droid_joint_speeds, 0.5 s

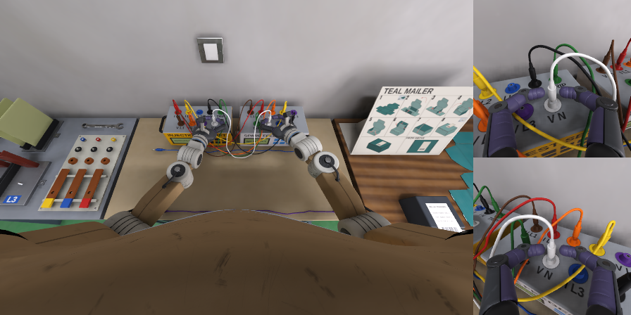R joints 6 7 -15 87 -13 -20 99, 537 -139 142, 85 39 -35, 42 -91 0, 21, tips 0 -19 130, 0 18 130. L joints 6 0 -30 80 13 -10 95, 539 96 141, 94 -25 -24, -26 -97 0, 21, tips 0 19 130, 0 -18 131. Torso joints 672. Base. Head 0 63. Camera 78 -1 671, 45 0 -89, 0 -100 0

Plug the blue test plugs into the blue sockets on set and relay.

[-0.22, 0.04, 0.02, 0.30, 0.06, -0.06, -0.04, 0.84, 0.000, 0.000, 0.000, 0.000, 0.000, 0.000, -0.33, 0.22, 0.05, 0.60, -0.03, -0.24, 0.00, 0.84, 0.000, 0.000, 0.000, 0.000, 0.000, 0.000, 0.000, 0.000, 0.000, 0.000, 0.00, 0.00]
